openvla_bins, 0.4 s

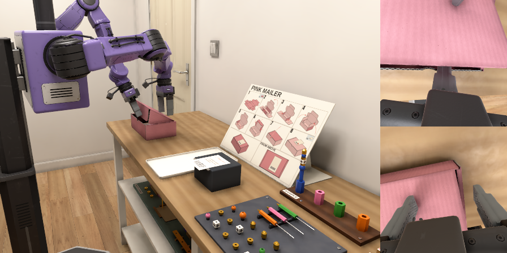R -116 -73 1426, 4 97 23, 46 19 -87, 94. L -246 -60 1430, 41 89 20, 37 4 -93, 0. Base. Camera 474, 0 -95 -30

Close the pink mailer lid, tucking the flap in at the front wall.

125 135 129 128 128 128 255 122 133 127 128 128 128 0 128 128 128
